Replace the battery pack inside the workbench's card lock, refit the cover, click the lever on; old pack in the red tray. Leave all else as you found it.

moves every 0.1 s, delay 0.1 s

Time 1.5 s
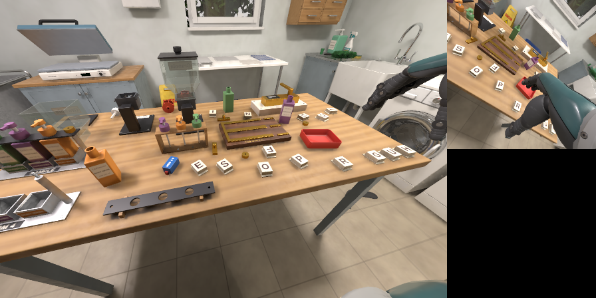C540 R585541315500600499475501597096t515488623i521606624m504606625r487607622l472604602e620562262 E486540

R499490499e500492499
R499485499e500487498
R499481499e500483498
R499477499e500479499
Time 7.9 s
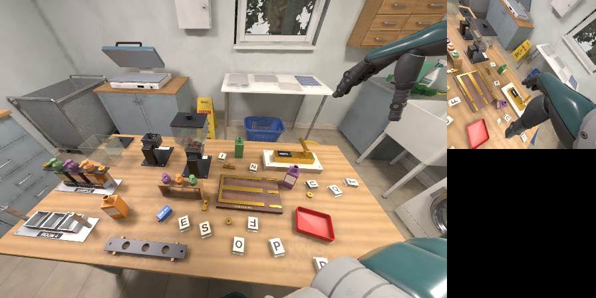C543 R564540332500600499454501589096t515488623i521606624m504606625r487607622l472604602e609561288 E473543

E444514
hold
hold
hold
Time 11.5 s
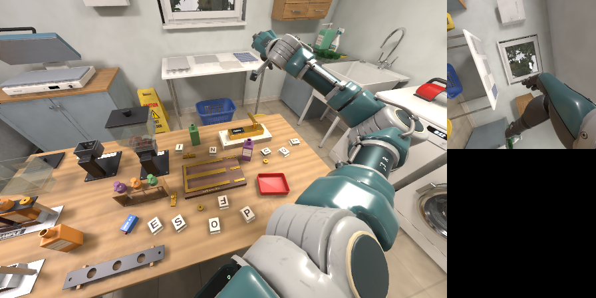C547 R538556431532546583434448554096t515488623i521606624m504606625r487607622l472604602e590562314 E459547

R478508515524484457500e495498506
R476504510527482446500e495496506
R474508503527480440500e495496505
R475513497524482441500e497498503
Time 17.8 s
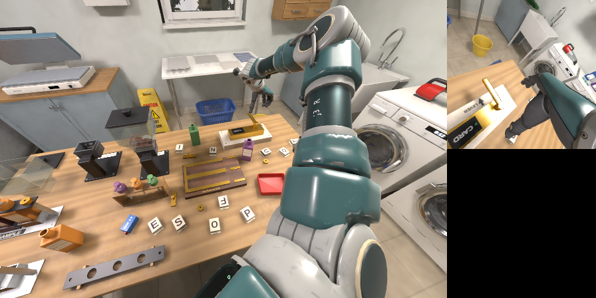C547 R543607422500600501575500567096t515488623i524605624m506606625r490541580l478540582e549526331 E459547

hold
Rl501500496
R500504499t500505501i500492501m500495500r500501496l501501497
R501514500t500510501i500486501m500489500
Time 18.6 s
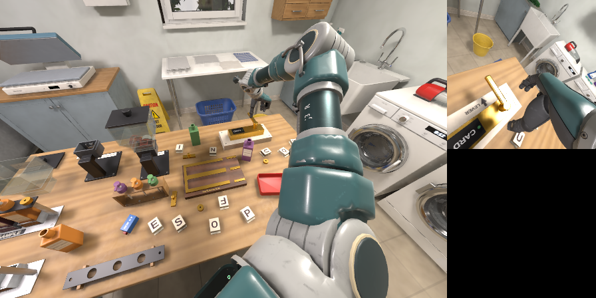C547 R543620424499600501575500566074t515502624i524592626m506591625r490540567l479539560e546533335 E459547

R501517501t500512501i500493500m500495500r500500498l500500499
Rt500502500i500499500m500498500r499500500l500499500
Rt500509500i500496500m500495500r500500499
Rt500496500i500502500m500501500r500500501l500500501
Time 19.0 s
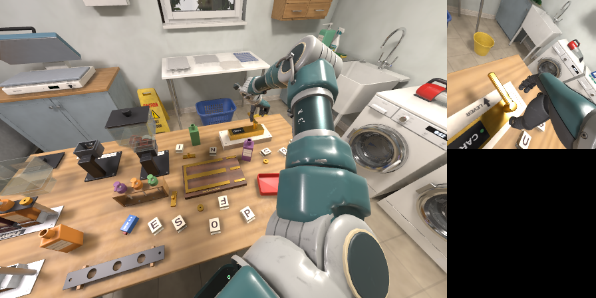C547 R543625425498600502575500566066t515508625i524588626m506589625r490540566l479539559e545536336 E459547

R500499498t500497500
Rm500501500
hold
R499498498
R498496499
R497495500
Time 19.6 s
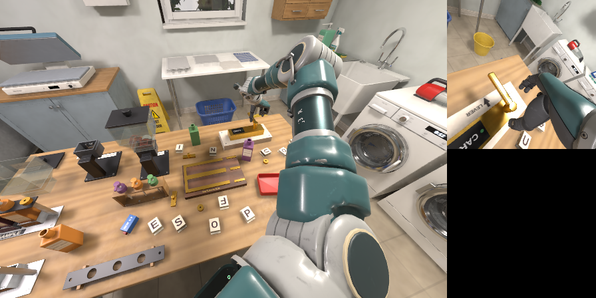C547 R543625425498600502575500566070t515505625i524589626m506589625r490540566l479539560e545536336 E459547

hold
R499498498
hold
hold
R501508497499500499500m500499500
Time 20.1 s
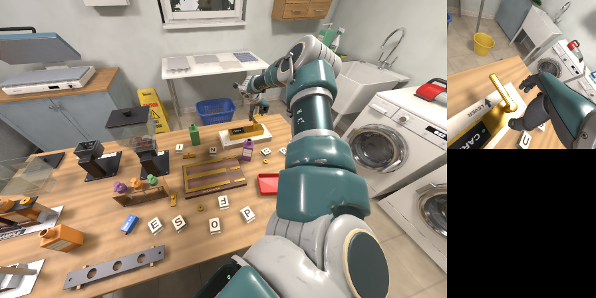C547 R543624426498600502575500566070t515505625i524589626m506589625r490540566l479539560e544536336 E459547

R502518496t500506500i500495500m500493500
R502527496499500499500t500511500i500489500m500488500
R502528497m500488500
R502523497t500510500i500489500m500488500e487516506
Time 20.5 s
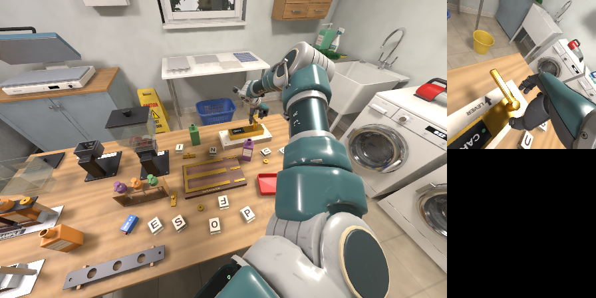C547 R543634425500600500575500566051t515513625i524580626m506579625r490540566l479539560e542542338 E459547

R501511497t500509500i500488500m500488500e488508504
Rt500509500i500487500m500488500
Rt500510500i500487500m500488500
Rt500511500i500491500m500494500
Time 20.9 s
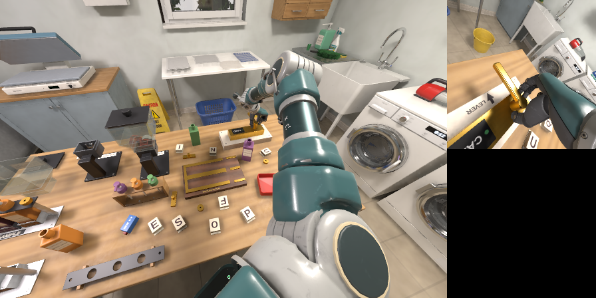C547 R544637425500600501575500566027t515524625i524567626m506565626r490540566l479539560e539542339 E459547

Rt500512499i500499499m500494499
R499499498t500501499i499497499m500499499
Rt500499499i499500499m500502499
Rt500495499i500503499m500507499
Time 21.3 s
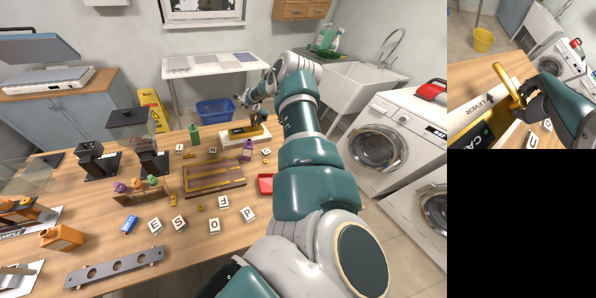C547 R544637425500600501575500566023t515527625i524566626m506563626r490540566l479539560e539543339 E459547

Rt500494500i500507500m500509500
Rt500495500i500507500m500508500
hold
hold
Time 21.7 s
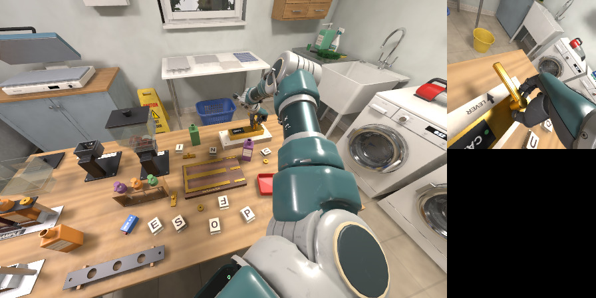C547 R543637425500600501575500566038t515521624i524573626m506573625r490540566l479539560e539543339 E459547

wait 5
R500498497
hold
hold
R500499498
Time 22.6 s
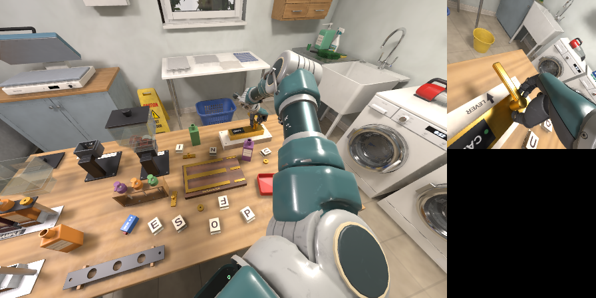C547 R543637425500600501575500566038t515521624i524574626m506573625r490540566l479539560e539542339 E459547

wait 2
R500502498e500508501
R500505498e500512501
R500506498e500512501
R500502498
hold
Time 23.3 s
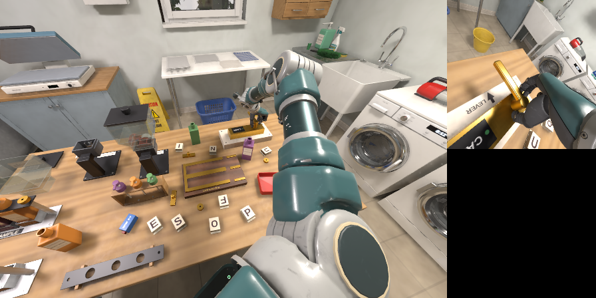C547 R544636425500600501575500566038t515521624i524574626m506573625r490540566l479539560e539542339 E459547

hold
hold
R500499497500500499500t500505500i500495500m500497500
R499499497499500499500t500511500i500490500m500491500
Rt500513500i500487500m500489500
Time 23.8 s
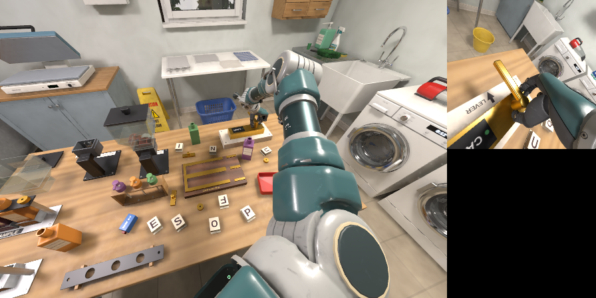C547 R544637425500600500575500566030t515525625i524569626m506570625r490540566l479539560e539542339 E459547

Rt500511500i500491500m500488500
Rt500499500i500493500m500495500
Rt501511496i499493497m500496497r500500498l500500499
Rt502522492i498489496m500492495r500500497l500500497
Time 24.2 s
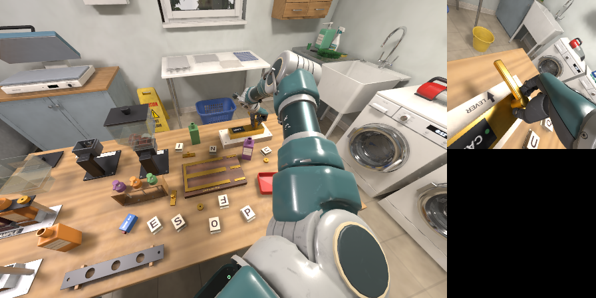C547 R544636425500600500575500566020t515528625i524562626m506563626r490540566l479539560e538542339 E459547

R499499497t503529489i498488495m499490495l501500497
Rt503524491i498490496m499492496r500500497
R500497498t503523492i498489496r500500497l501501497
R500496498t503522492
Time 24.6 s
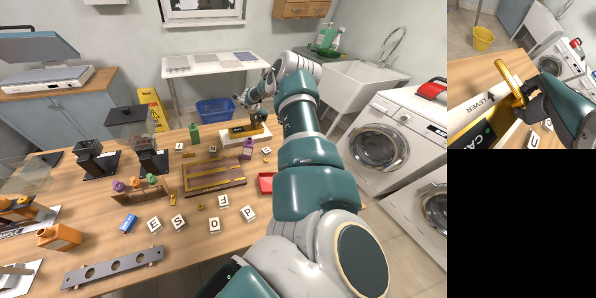C547 R543637424500600499575500566018t515530624i524563625m505563624r490540562l479540556e539542339 E459547

R500494498t503523492i498487496m500491497r500500497
R500492498t503526490i497486495m500489496r500500497l500500498
R500489499t503529488i497484494m500488495l500500498
R499487499t504531487i497483494m500487494r500501497l500500498
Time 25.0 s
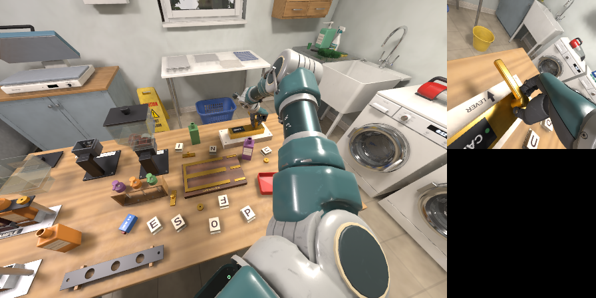C547 R544635424501600499575500566017t514530624i524562625m506562625r490540559l479540553e539541338 E459547

R499485498t504532486i497482493m500486494l500501498
R499489498
R500482498
R501473496500499500500t506531487i496481493r499501499l500501499
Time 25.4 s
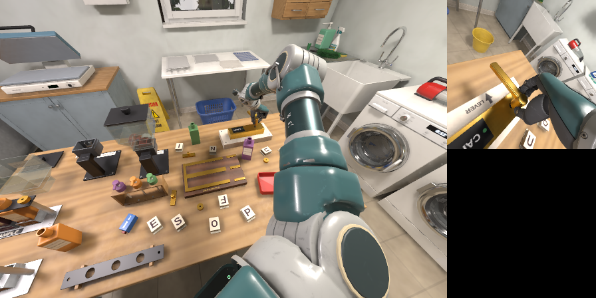C547 R543630425501600500575500566016t513532624i525564626m506562624r490541557l479541552e540538338 E459547

R511474483499496499500
R523483469497492498500
R531495460496490498500t507527490m500491496r500502499
R532504458495490499500t506523492i497482494m500493497
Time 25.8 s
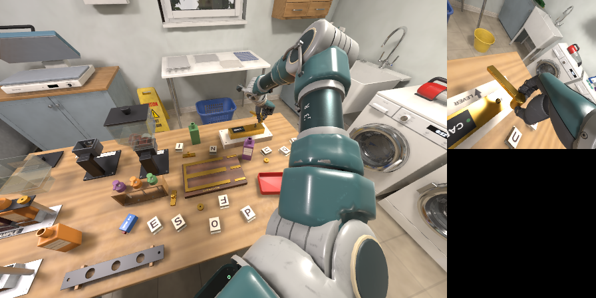C547 R552623415503600497569500573015t513532624i524565626m506560624r490542556l478542551e551527331 E459547

R532509456495490498500t506526490i497480493m500492496
R531509457495489498500t506529488i497478492m499491496
R532508456495489498500t505530487i497477491m499490495
R533508457495490498500e517488484
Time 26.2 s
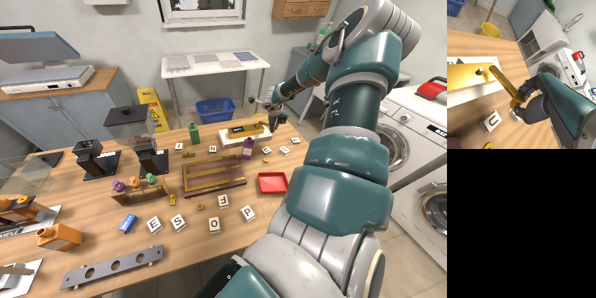C547 R565628397507599490557504582015t514532624i525565626m505559624r490543556l478542551e562520323 E459547

R533508457495490497500m500491496
R532508457495490497500i495477491
R532511458495490498500
R531516460496490498500
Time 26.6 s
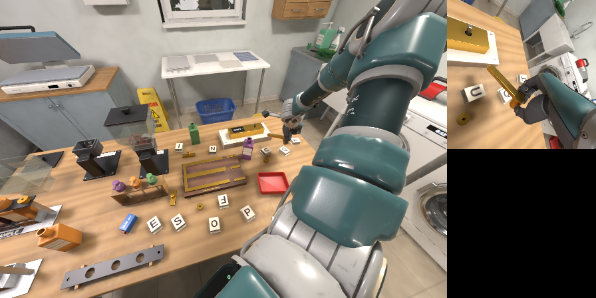C547 R579632380512598485545508589014t514533624i524565626m505558623r490543556l478542551e567515317 E459547

R526528466497492498500
R519538474497494499500
R511542485i496476490m501494497
R505538493500498500500
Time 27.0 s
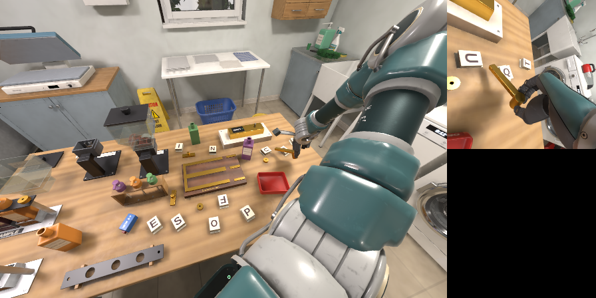C547 R588649369515597481537512592014t515533624i523566626m506558623r490543556l478542551e577525316 E459547

R500527497
R500517498
R500508499
Rt502523492i499479493m500498499
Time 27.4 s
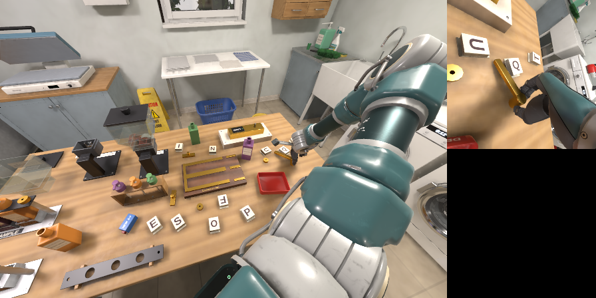C547 R588656369516597482536511593014t516532624i522565626m506557623r490543556l478542551e581533317 E459547

Rt502521493i499480494m499500500
R499499499
Rt502523492i498480493m500499500
Rt503526490i498478492m500497499
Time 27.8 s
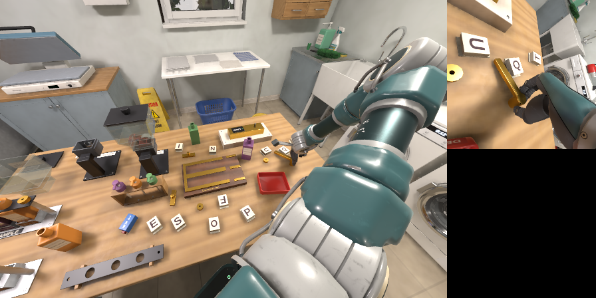C547 R588656369516597482536511593014t515532624i523565626m505558624r490543556l478542551e581533316 E459547

Rt503528488i497476491m500496498
R499499499t504529487i496476490m500495497
Ri495476490m500496498
Rt506525489i496477491m500498499
